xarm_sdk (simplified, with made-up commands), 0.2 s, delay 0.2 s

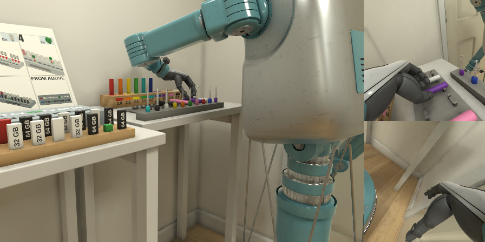R 151 -290 422, 1 0 -100, 100 1 1, 96, tips 15 -12 123, 21 106 124, 4 106 125. L 509 63 841, -46 -25 -85, -22 96 -17, 20, tips 15 -30 124, 24 -64 125, 6 -64 126. Base. Camera -417 802 962, 78 -59 -19, -60 -80 2
right.set_servo_cartesian([150.7, -289.9, 422.0, 179.7, 0.0, 90.4])
right.set_gripper_position(850)
right.move_thumb(15.0, -12.1, 123.1)
right.move_index(21.2, 105.7, 124.2)
right.move_middle(4.0, 106.3, 125.3)
left.set_servo_cartesian([509.3, 63.2, 840.6, -168.8, -29.8, -172.9])
left.set_gripper_position(175)
left.move_thumb(14.9, -29.6, 124.4)
left.move_index(24.1, -64.5, 125.0)
left.move_middle(6.0, -64.3, 125.6)
base.move(0.0, 0.0, 0.0)

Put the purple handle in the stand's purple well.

right.set_servo_cartesian([150.7, -289.8, 422.0, 179.7, 0.0, 90.4])
right.move_thumb(15.0, -12.0, 123.1)
right.move_index(21.2, 105.6, 124.3)
left.set_servo_cartesian([508.7, 63.3, 827.1, -168.8, -29.8, -172.9])
left.move_thumb(15.0, -29.4, 124.4)
left.move_index(24.1, -64.0, 125.0)
left.move_middle(6.0, -64.4, 125.5)
base.move(0.0, 0.1, 0.0)
